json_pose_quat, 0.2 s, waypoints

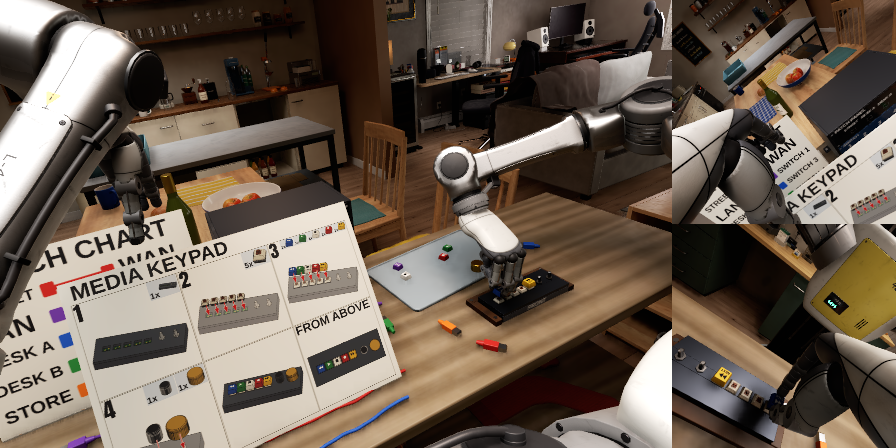R 477 -85 58, -1 0 -100, -100 -3 1, 3, tips 16 37 134, 17 65 136, 7 47 73, -11 45 64. L 534 453 333, 0 0 -100, -100 0 0, 104, tips 9 10 133, 25 -112 135, 7 -113 135, -11 -113 131. Base. Camera -8 359 516, 86 -26 -43, -34 -93 -13
{"right": {"position": [0.477, -0.085, 0.058], "rotation": [0.003, 0.718, -0.696, -0.001], "gripper": 0.003, "thumb": [0.016, 0.037, 0.134], "index": [0.017, 0.065, 0.136], "middle": [0.007, 0.047, 0.073], "ring": [-0.011, 0.045, 0.064]}, "left": {"position": [0.534, 0.453, 0.333], "rotation": [0.001, 0.707, -0.707, 0.000], "gripper": 0.104, "thumb": [0.009, 0.010, 0.133], "index": [0.025, -0.112, 0.135], "middle": [0.007, -0.113, 0.135], "ring": [-0.011, -0.113, 0.131]}, "base": [0.000, 0.000, 0.000]}

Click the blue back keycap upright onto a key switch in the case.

{"right": {"position": [0.477, -0.085, 0.052], "rotation": [0.001, 0.719, -0.695, 0.002], "gripper": 0.001, "thumb": [0.016, 0.040, 0.133], "index": [0.018, 0.061, 0.134], "middle": [0.007, 0.048, 0.073]}, "left": {"position": [0.534, 0.454, 0.332]}}
